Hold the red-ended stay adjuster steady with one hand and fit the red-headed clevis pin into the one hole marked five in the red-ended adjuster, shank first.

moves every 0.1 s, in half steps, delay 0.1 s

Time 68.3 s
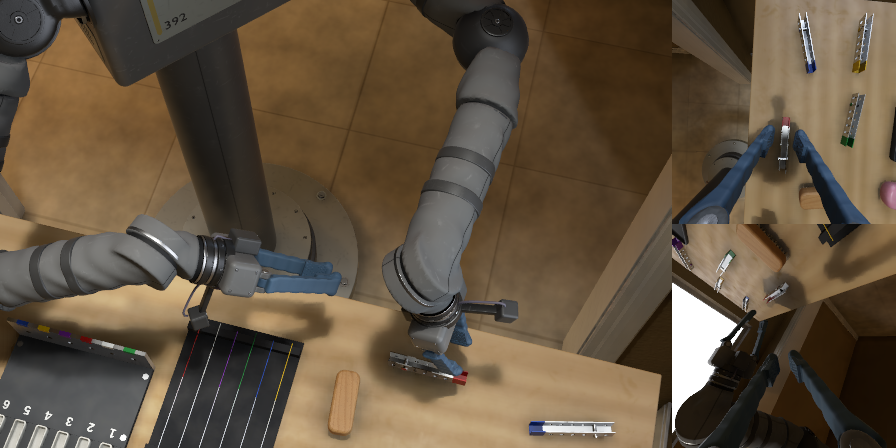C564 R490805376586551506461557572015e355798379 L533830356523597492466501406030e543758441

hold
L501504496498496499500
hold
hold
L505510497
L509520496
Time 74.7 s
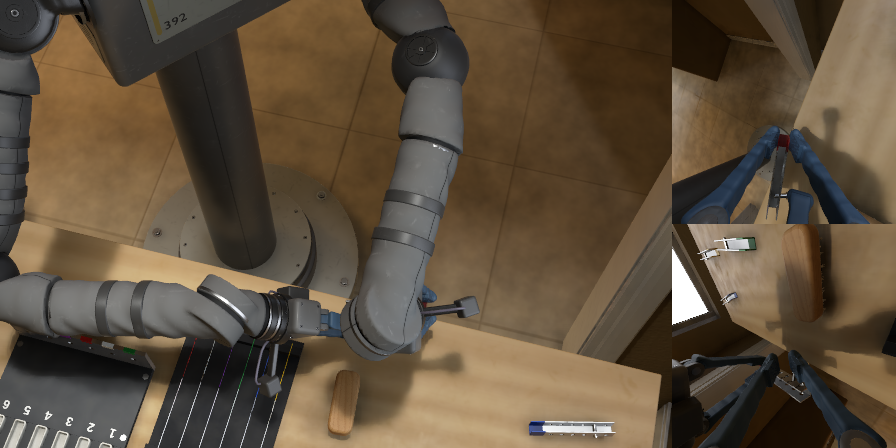C564 R503835368577563511436575518015e370799374 L523833377528589536497538408015e526753431

L499504502455500504500
L498506501455500504500
L498506501455500504500
L498506501457500504500
R499502498 L498504501468500503500
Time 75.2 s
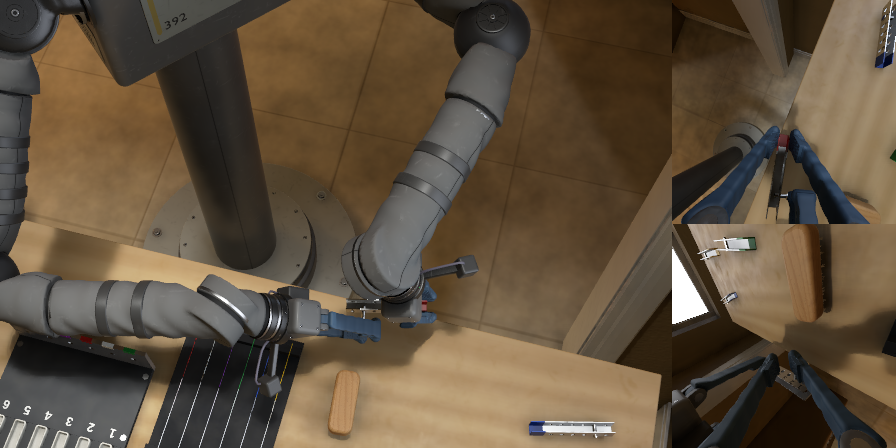C564 R503835368577563511436575518015e370799374 L523834377527596510496512401015e543754441

R495506494
R491512495
R488518499
R489516501
R491512502
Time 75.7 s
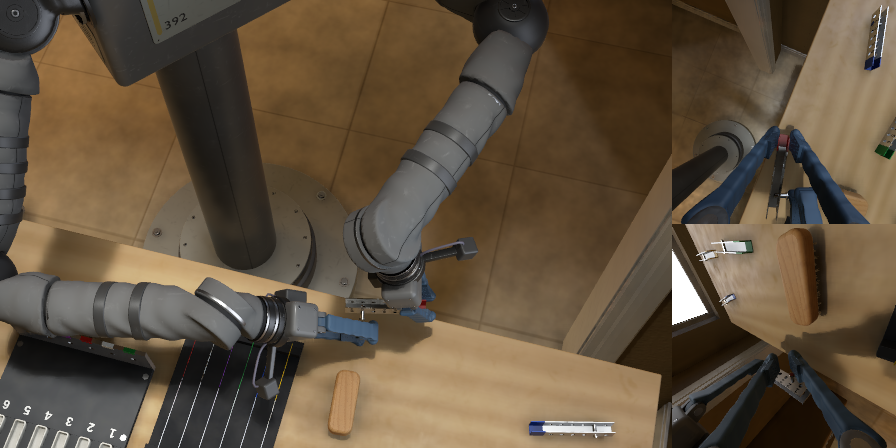C564 R502836368577563511436575518015e369799374 L523834377526597500496501400015e549757447

hold
hold
hold
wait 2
R498498506498502499500
R499498512496504499500
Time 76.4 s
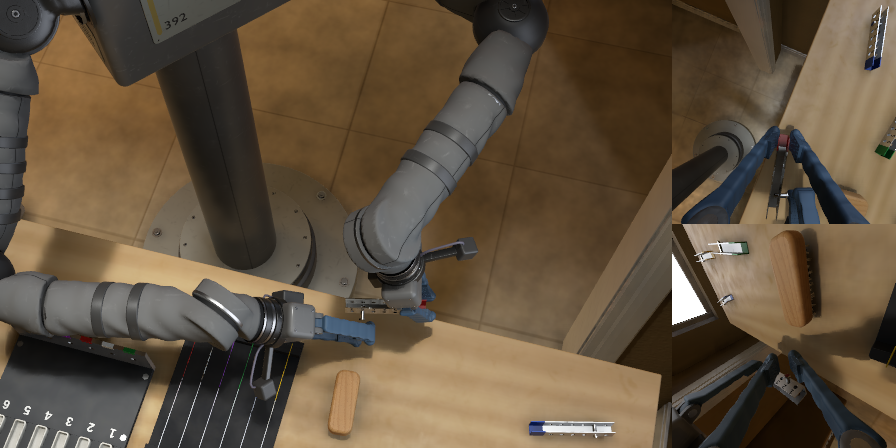C564 R501838368577563510436575518015e368799375 L523835377526597500496501400015e549757447

R498496516
R499496516
hold
R502498509
hold
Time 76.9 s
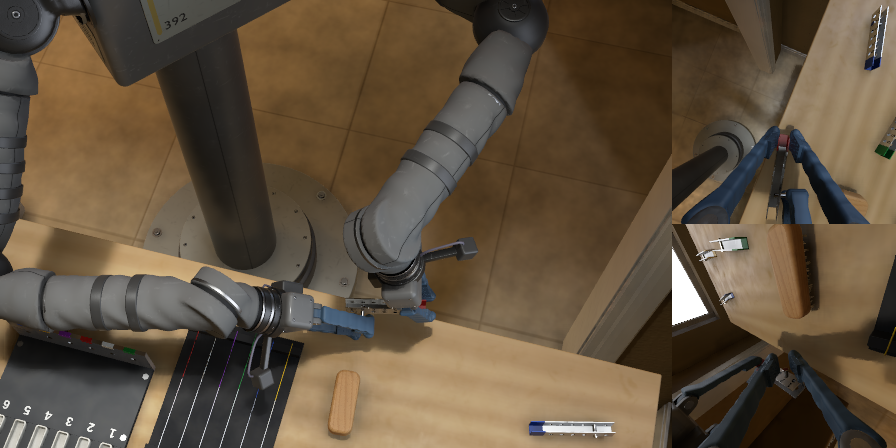C564 R501837370577563508437575518015e367800376 L523835377526597500496501400015e549757447

hold
hold
R500500500500500500494
hold
hold
hold
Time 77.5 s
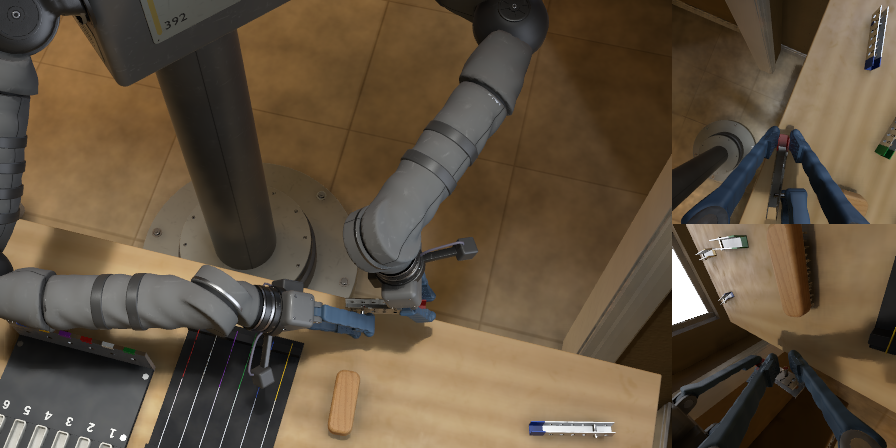C564 R501837371577563508437575518011e367800376 L523835377526597500496501400015e549757447

R500500500500500500497
hold
hold
R500498500491500502500
R501496498485498502500e501502502
R500496492479498502500
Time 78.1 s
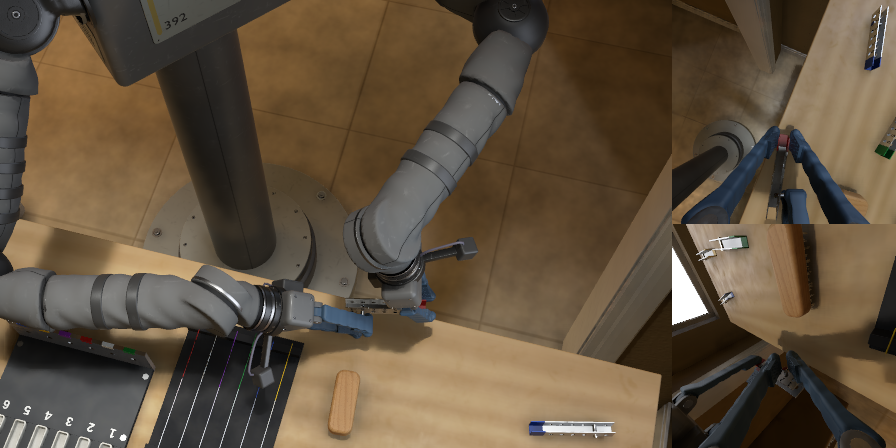C564 R501837371577563507437576517009e368800376 L523835377526597500496501400015e549757447

R500496485477498502500
R499496481477498500500
R500496479479500500500
R503496482
R510498486
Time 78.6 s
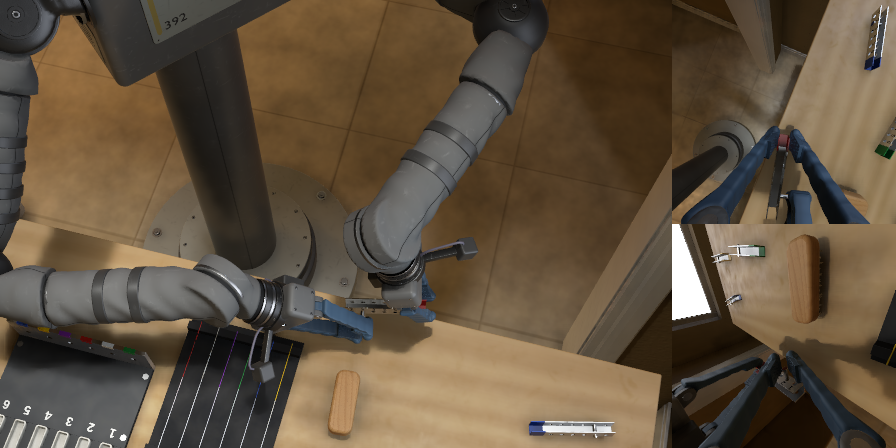C564 R501836368577564499436577505009e368800375 L523835377526597500496501400015e549757447

R528498489
R546500492
R557500496
R557500498
R544500498
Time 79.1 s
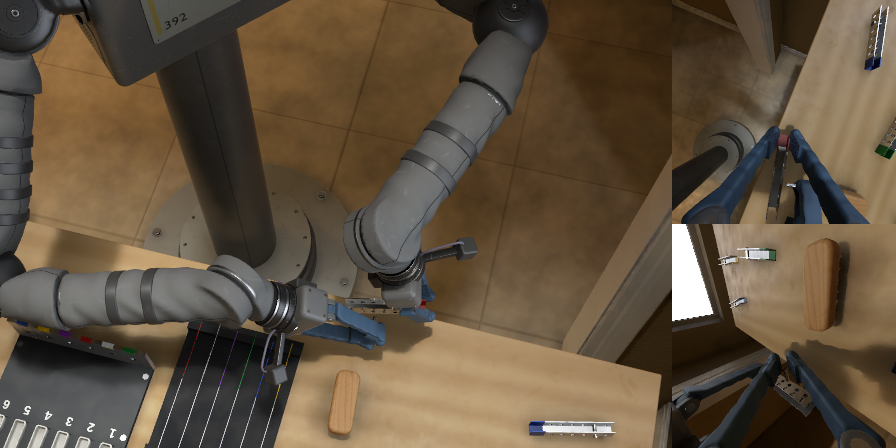C564 R506836366577564497436577503009e373800375 L523835377526597500496501400015e549757447

R531500501
R518500503
R507500504
R503500505
hold
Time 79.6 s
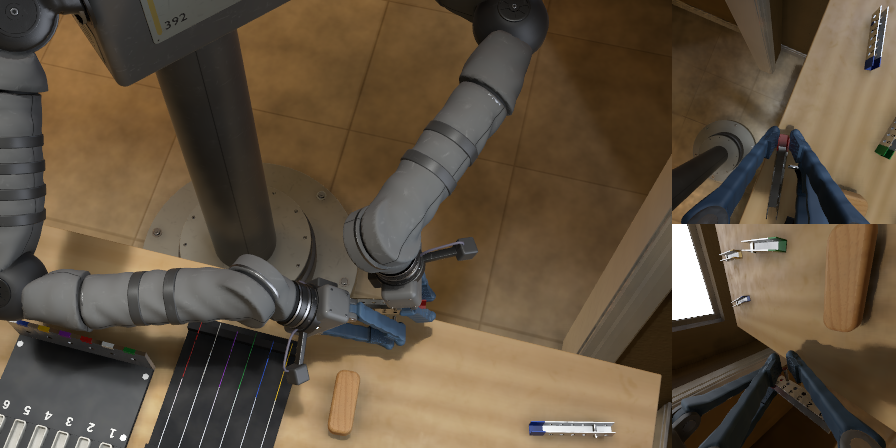C564 R513836366577564497436577503009e380801374 L523834377526597500496501400015e549757447

hold
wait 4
R499498502
R501498504
R500498506
R502500509
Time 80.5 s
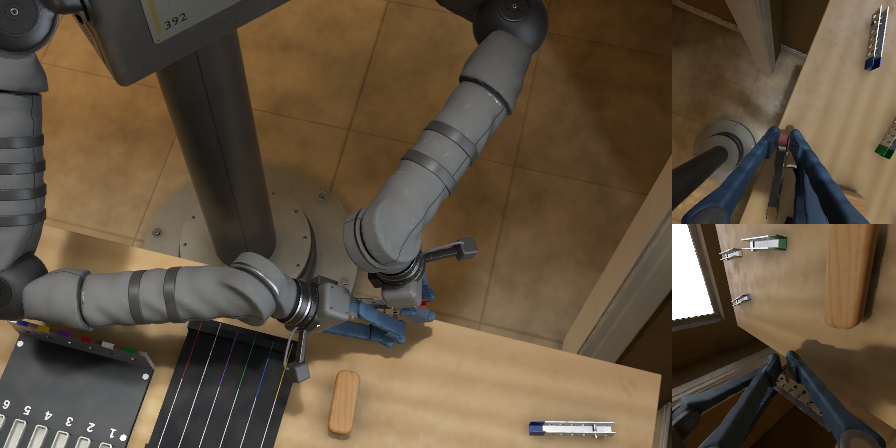C564 R513836367577564497436577504009e380801374 L523835377526597500496501400015e549757447

hold
R500500506
R501500504
hold
hold
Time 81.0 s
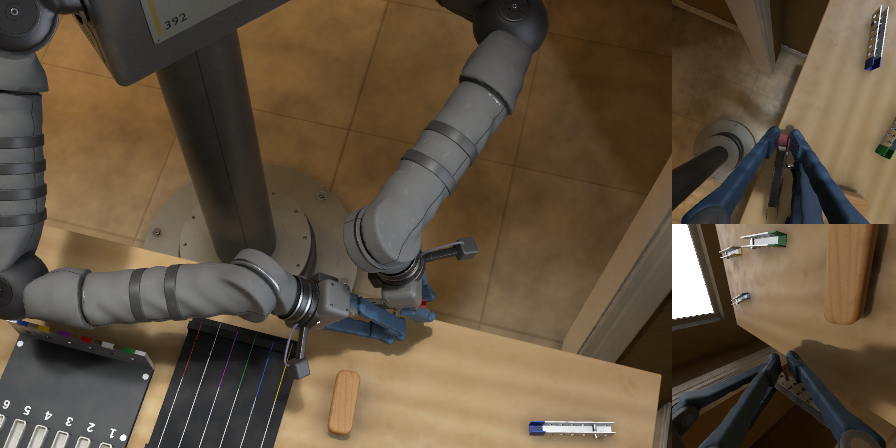C564 R513836368577564497436577503009e380801375 L523835377526597500496501400015e550757447

hold
hold
R499500504
R500500508
R499500512
R499502512
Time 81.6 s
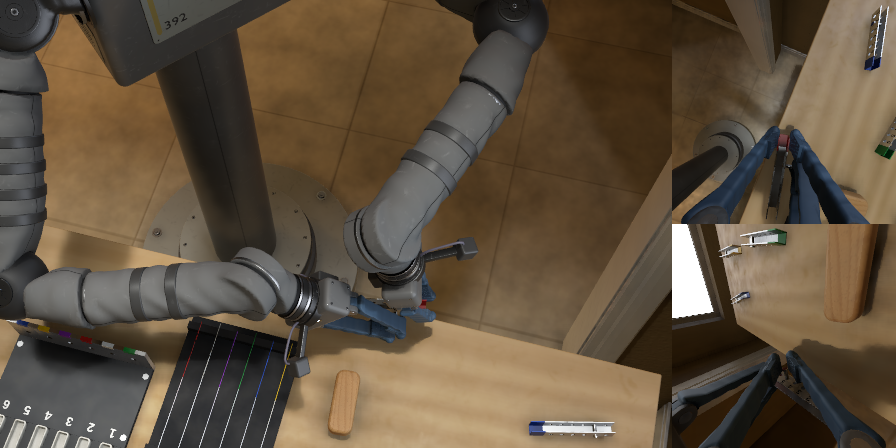C564 R513836369577564497436577503009e380802375 L523834377526597500496501400015e549757447

R499502510
R500502508
hold
hold
hold
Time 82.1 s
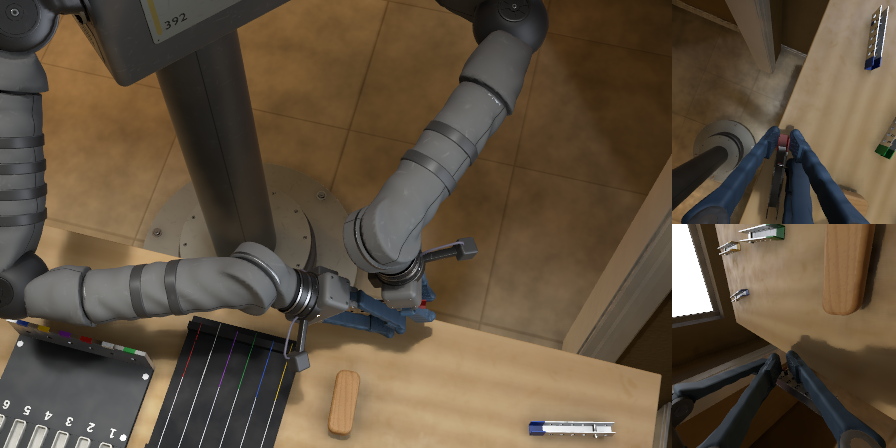C564 R513836371577564497436577503009e380802375 L523835377526597500496501400015e549757447

hold
hold
R499500502500498500506
hold
R500500500
R500500500500500500500
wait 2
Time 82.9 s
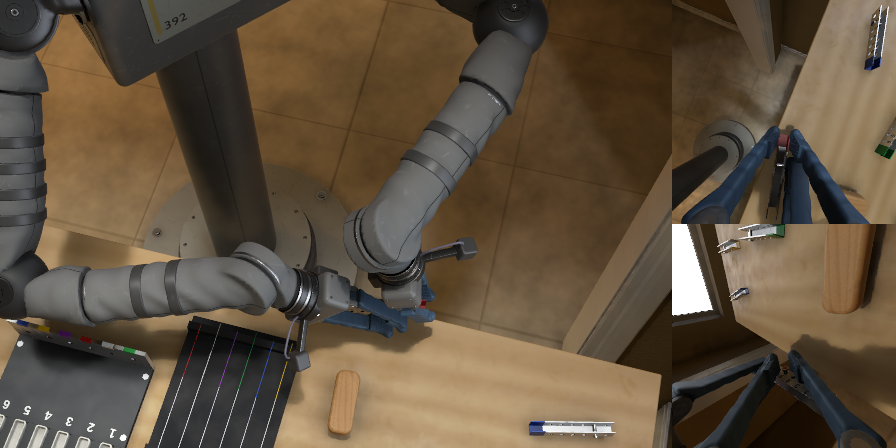C564 R513836371577564498436577503015e380802375 L523835377526597500496501400015e549757447

R499500496
R499500489
R499502483
R497504482
R492512483
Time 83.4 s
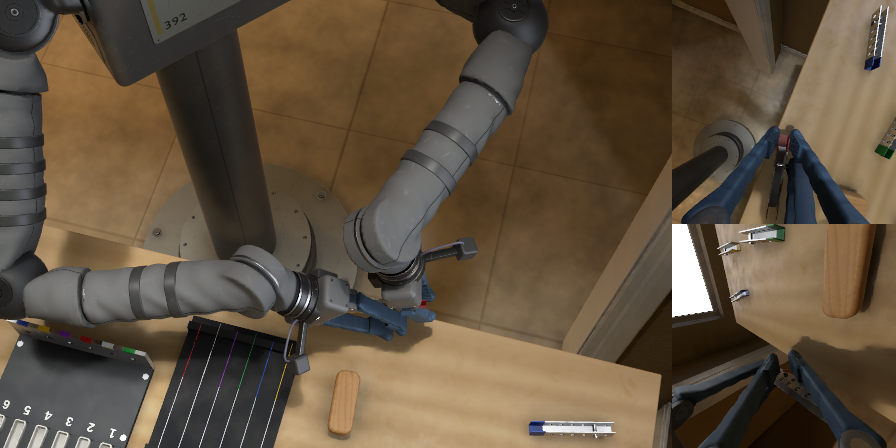C564 R513836369577564497436577503015e379802375 L523834377526597500496501400015e549757447

R486520490
R485524496
R487518502
R493510504
R496504505
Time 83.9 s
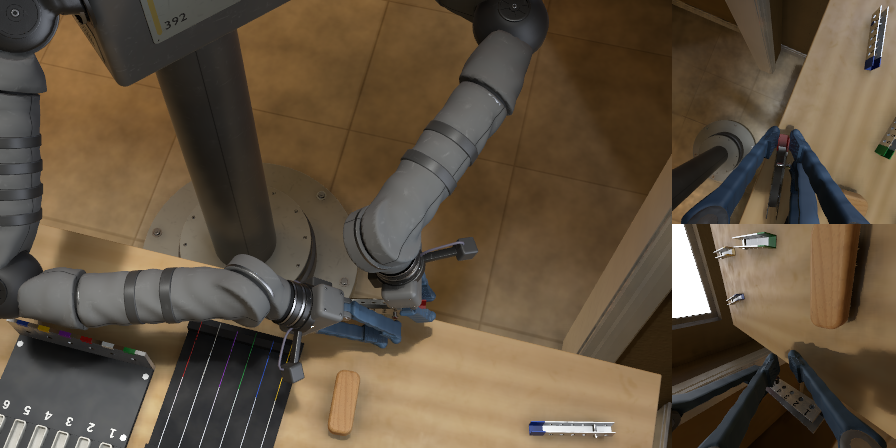C564 R510839368577564497436577503015e377802375 L523835377526597500496501400015e549757447

R498500506
R500498506
hold
R501498504
R501500504
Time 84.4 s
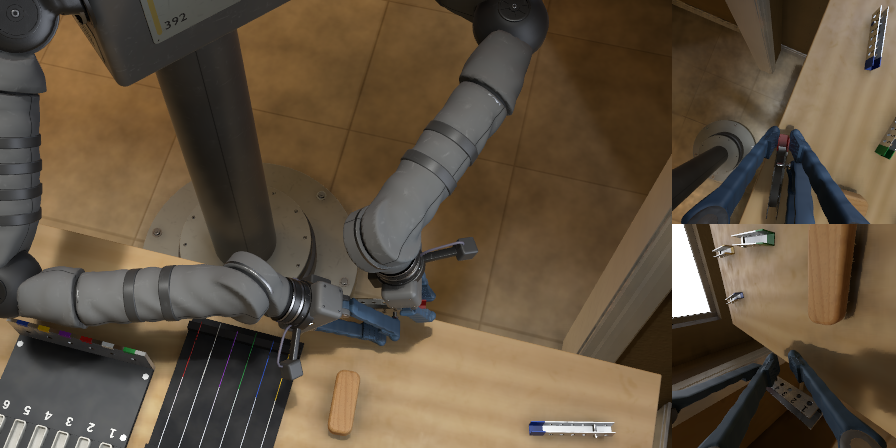C564 R510839369577564497436577503015e377803376 L523835377526597500496501400015e549757447

R501502504
hold
R499504502
hold
hold
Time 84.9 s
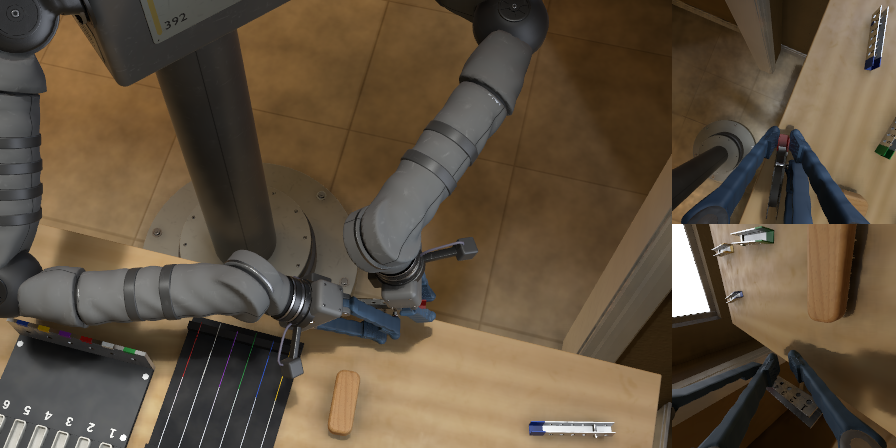C564 R510840370577564497436577503015e377803376 L523835377526597500496501400015e549757447

hold
R500500500
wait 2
R499498502
R501496504
R500496506
R500496506
hold
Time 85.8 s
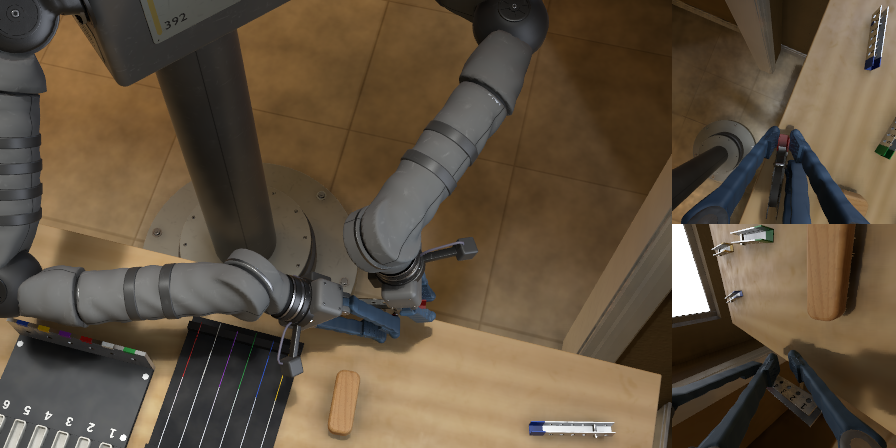C564 R510840370577564497436577503015e377803376 L523835377526597500496501400015e549757447

hold
R499498496
R497494489
R491484481
R486476475
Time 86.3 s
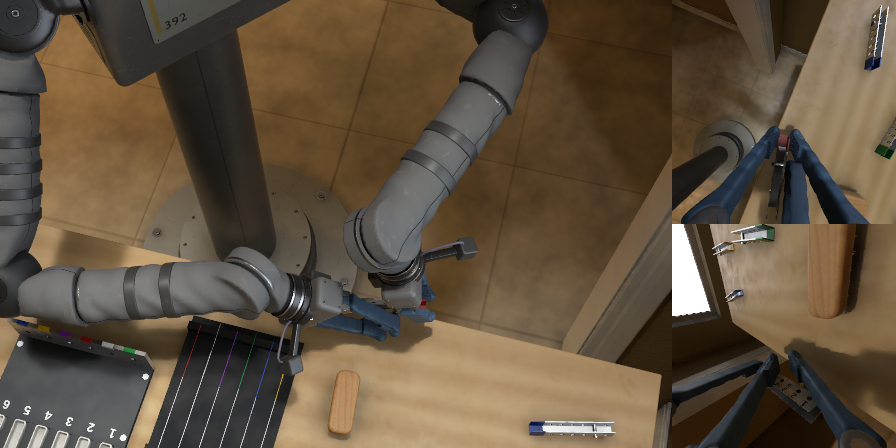C564 R510839370577564497436577503015e377803376 L523835377526597500496501400015e549757447

R487478482
hold
hold
R499498498
hold
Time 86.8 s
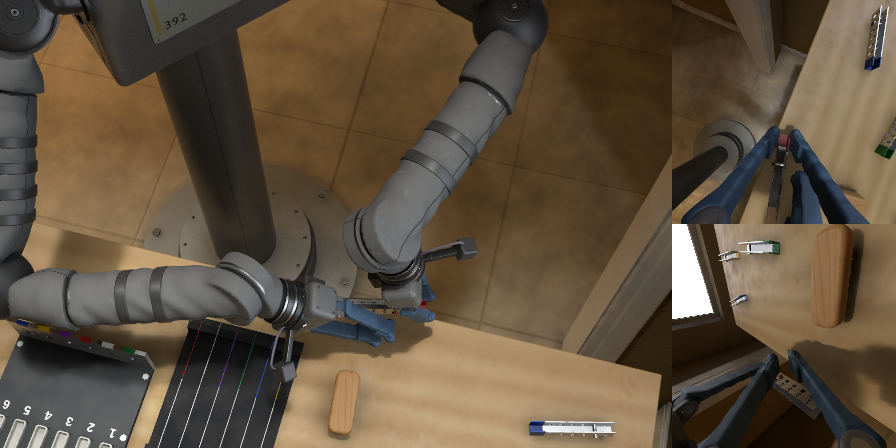C564 R508836367577564497436577503015e375800374 L523835377526597500496501400015e549757447

hold
R475466487500500500509
R449434473500500500515 L501500498
R431414466 L508500488496502501500
R430418467 L516500473489506501500
R448444479 L533498451480512503500
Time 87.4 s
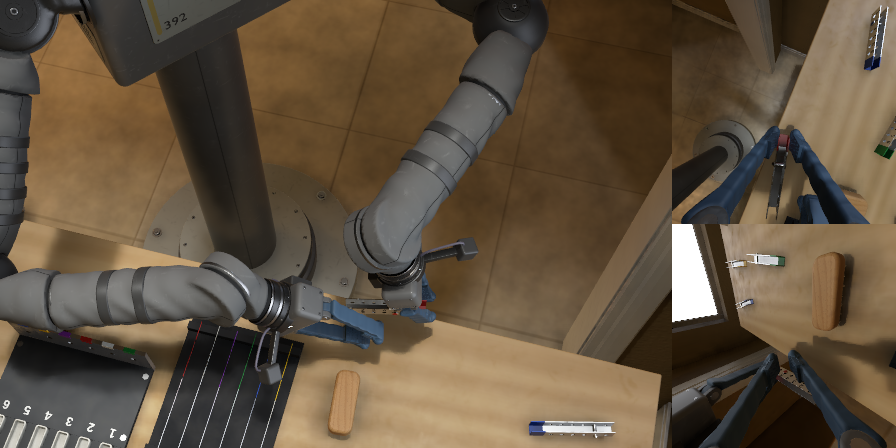C564 R501827363577564497436577503027e367793371 L523835376526597499495500400015e550757447

R470468487 L545498432474520503500
L555500416474524503500
L559504411480526505500
L555518416496524501500
L548534426511522497500
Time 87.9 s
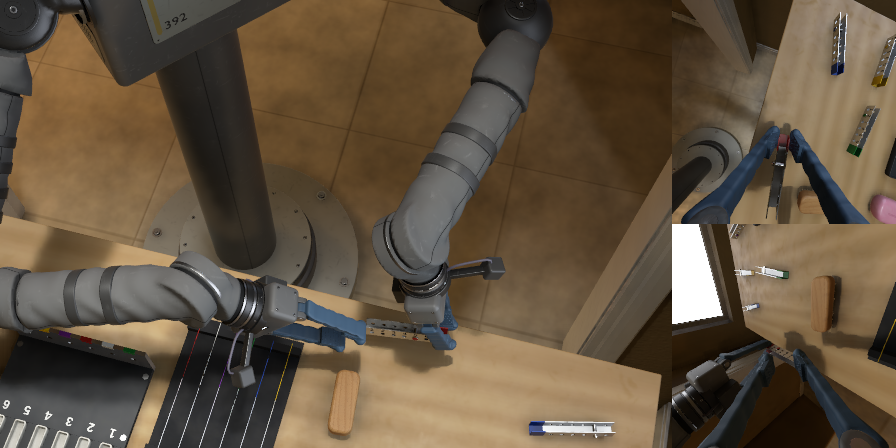C564 R496821361577564497436577503030e363790371 L531835364523596484484487402015e551760449

L536554448521516493500
L521566469523510494500
L510562486516506494500
L504550495509502496500
L501534498
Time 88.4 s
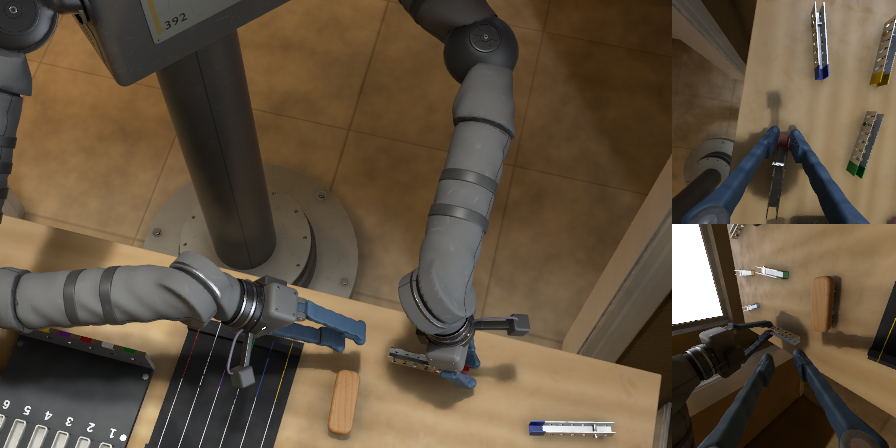C564 R496821361577564497436577503030e363790371 L538844354523597492474498403015e539764440

L500522500
L500512500
hold
hold
hold
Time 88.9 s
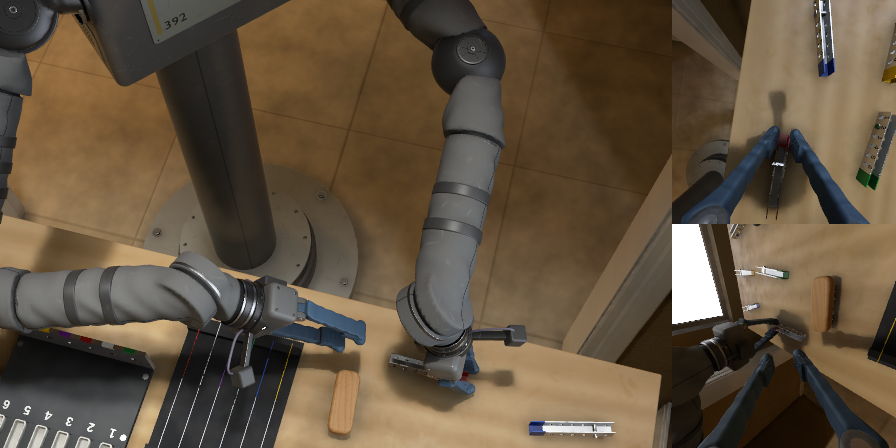C564 R496821361577564497436577503030e363790371 L538849354524597493474500403015e536766438

L500502500500500500515
hold
hold
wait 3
L500492500
L500480500
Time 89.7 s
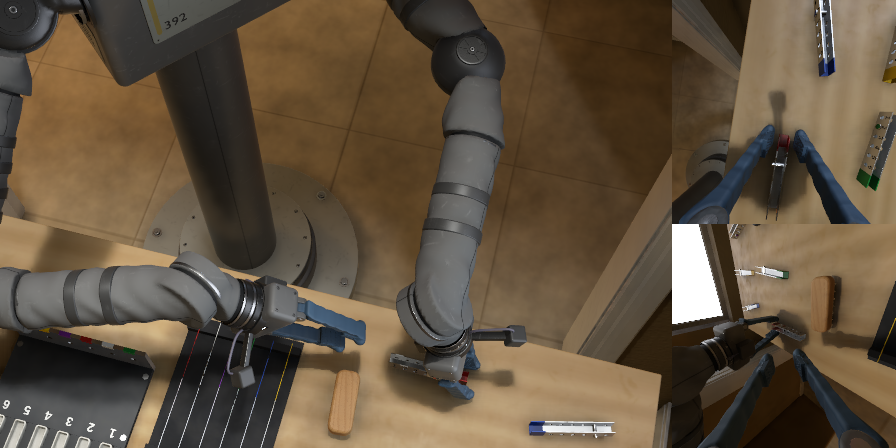C564 R496821361577564497436577503030e363790371 L538849354524597493474500404030e536766438

L498458501500500500505
L493434502
L489418503500500500509
L486410504
L486418504502500501510
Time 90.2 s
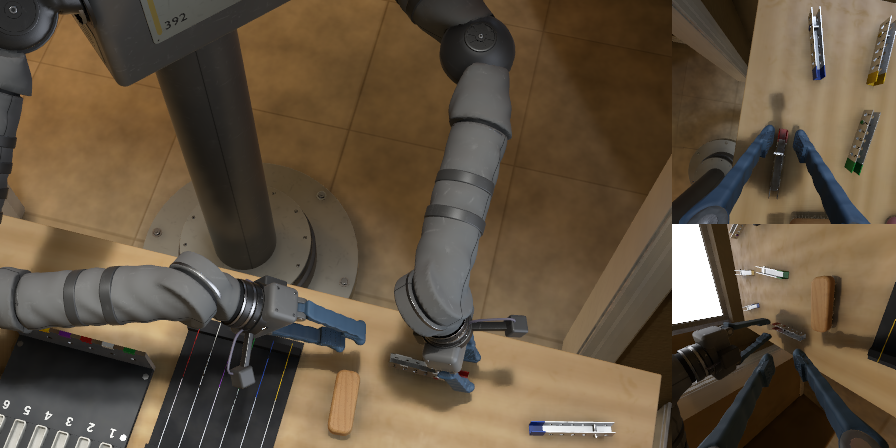C564 R496821361577564497436577503030e363790371 L537837354524597493474499404039e539759439

L489436503
L491458502
L495478503
hold
hold
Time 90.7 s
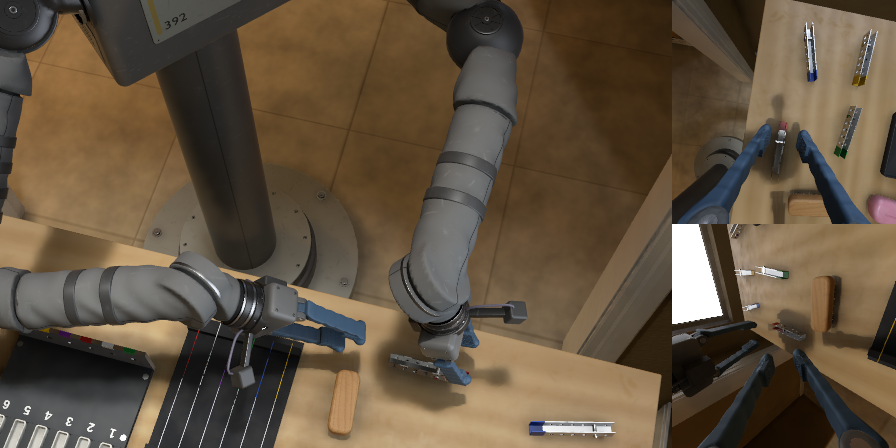C564 R496821361577564497436577503030e363790371 L535828355524597494474500404040e540753439

hold
hold
hold
hold
hold
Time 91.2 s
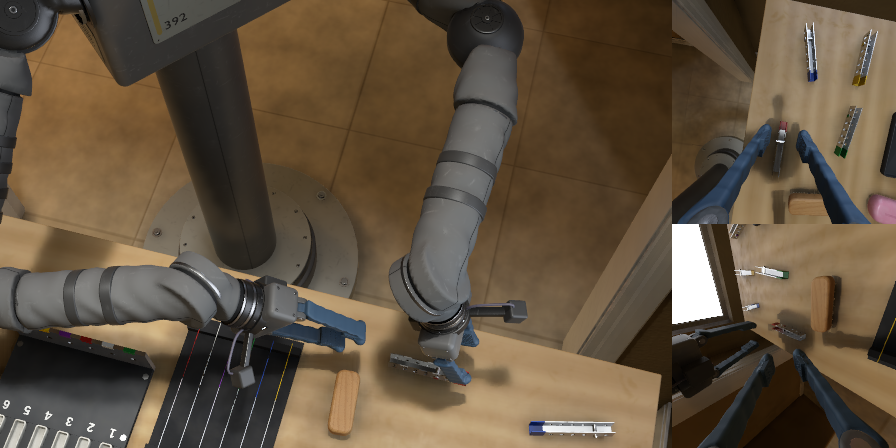C564 R496821361577564497436577503030e363790371 L535828355524597494474500404040e540753439

hold
hold
hold
hold
hold
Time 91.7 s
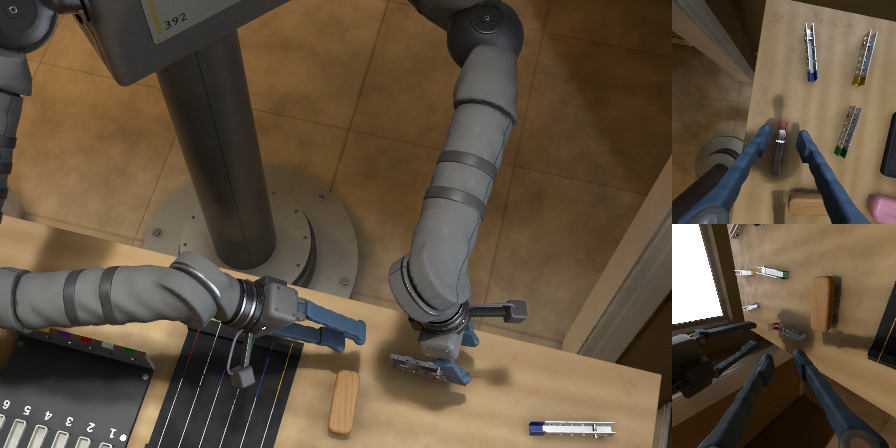C564 R496821361577564497436577503030e363790371 L535828355524597494474500404040e540753439

done
